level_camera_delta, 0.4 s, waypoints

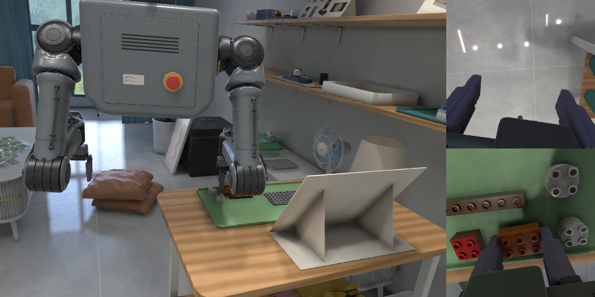R 62 558 1229, 0 100 0, -94 0 -35, 47. L -507 525 1146, 0 100 0, 99 0 10, 94. Base. Camera 591, 2 31 95, 100 -8 0

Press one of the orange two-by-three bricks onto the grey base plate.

R537459495500456500490 L501500500 B500500500
